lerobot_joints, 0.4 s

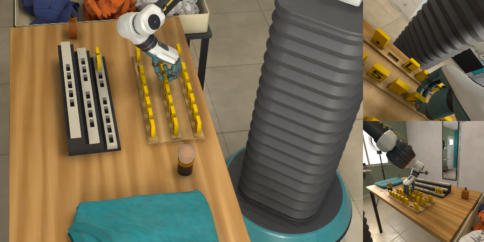R joints -2 42 85 75 -104 -132, 266 -407 63, 11 9 -99, -62 78 1, 11, tips 15 33 124, 24 60 126, 7 60 126, -10 40 66, -22 39 60. Torso joints 448. Base. Camera 1541 267 1322, -64 -30 -71, -48 87 6
{"j1.pos": -1.9, "j2.pos": 42.1, "j3.pos": 84.7, "j4.pos": 74.9, "j5.pos": -103.9, "j6.pos": -132.4, "grip.pos": 12, "thumb_x.pos": 15.4, "thumb_y.pos": 33.4, "thumb_z.pos": 124.3, "index_x.pos": 24.0, "index_y.pos": 59.6, "index_z.pos": 125.5, "middle_x.pos": 6.7, "middle_y.pos": 59.6, "middle_z.pos": 125.7, "ring_x.pos": -10.1, "ring_y.pos": 40.4, "ring_z.pos": 65.8, "little_x.pos": -21.7, "little_y.pos": 38.8, "little_z.pos": 59.9, "t1.pos": 448.5, "forward.pos": 0.0, "left.pos": 0.0, "turn_left.pos": 0.0}

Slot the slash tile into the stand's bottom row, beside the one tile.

{"j1.pos": -1.3, "j2.pos": 40.9, "j3.pos": 82.9, "j4.pos": 73.2, "j5.pos": -103.8, "j6.pos": -133.7, "grip.pos": 0, "thumb_x.pos": 15.3, "thumb_y.pos": 38.6, "thumb_z.pos": 122.8, "index_x.pos": 23.4, "index_y.pos": 55.0, "index_z.pos": 125.0, "middle_x.pos": 5.8, "middle_y.pos": 54.9, "middle_z.pos": 124.3, "ring_x.pos": -10.1, "ring_y.pos": 40.5, "ring_z.pos": 65.1, "little_x.pos": -20.7, "little_y.pos": 38.8, "little_z.pos": 58.9, "t1.pos": 448.5, "forward.pos": 0.0, "left.pos": 0.1, "turn_left.pos": 0.0}
